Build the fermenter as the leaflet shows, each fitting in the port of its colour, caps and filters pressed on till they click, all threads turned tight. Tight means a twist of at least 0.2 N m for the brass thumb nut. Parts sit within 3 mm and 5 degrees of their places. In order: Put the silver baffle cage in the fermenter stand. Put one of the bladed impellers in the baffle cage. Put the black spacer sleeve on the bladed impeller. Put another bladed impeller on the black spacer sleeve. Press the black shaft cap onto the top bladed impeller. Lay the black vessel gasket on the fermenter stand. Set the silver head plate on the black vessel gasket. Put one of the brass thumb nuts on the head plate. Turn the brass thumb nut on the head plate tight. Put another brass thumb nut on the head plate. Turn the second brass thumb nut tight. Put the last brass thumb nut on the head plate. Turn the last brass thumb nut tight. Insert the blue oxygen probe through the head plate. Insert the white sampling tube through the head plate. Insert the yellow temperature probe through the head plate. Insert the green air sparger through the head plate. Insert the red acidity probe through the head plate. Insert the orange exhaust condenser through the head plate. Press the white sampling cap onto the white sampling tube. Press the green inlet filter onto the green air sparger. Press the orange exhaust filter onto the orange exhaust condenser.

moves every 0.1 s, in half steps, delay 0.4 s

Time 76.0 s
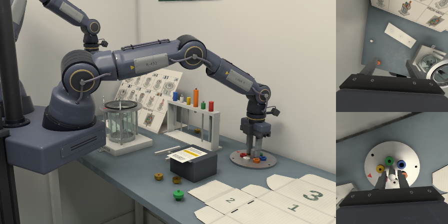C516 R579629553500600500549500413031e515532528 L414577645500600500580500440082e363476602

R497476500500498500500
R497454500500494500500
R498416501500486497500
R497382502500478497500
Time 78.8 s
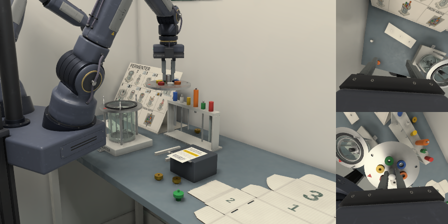C516 R497564577500600500599500511019e474470510 L414577645500600500580500440082e363476602

R395506528500472500500
R401506526500474500500
R421506519500478500500
R443506513500482500500
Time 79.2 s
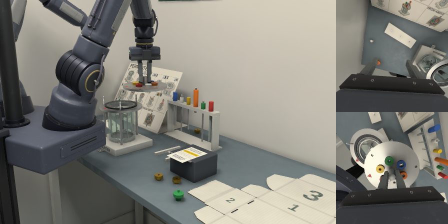C516 R475567584500600500595500532019e472470514 L414577645500600500580500440082e363476602

R466510507501488502500
R481514504501490502500
R491512501500492500500
R497506500
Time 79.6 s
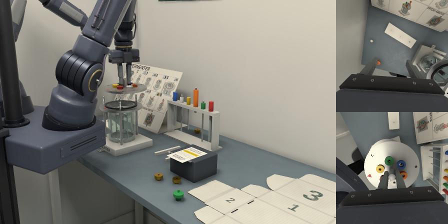C516 R456570589501600500588499548019e471471523 L414577645500600500580500440082e363476602

R499498498500498500500
hold
hold
hold
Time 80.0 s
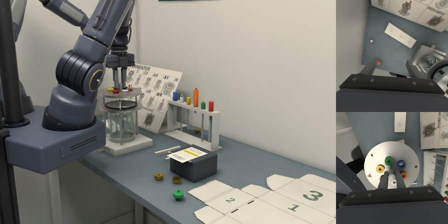C516 R452574590500600500584500554019e471472527 L414577645500600500580500440082e363476602

hold
hold
R500490497
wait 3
R499492498
R499494498
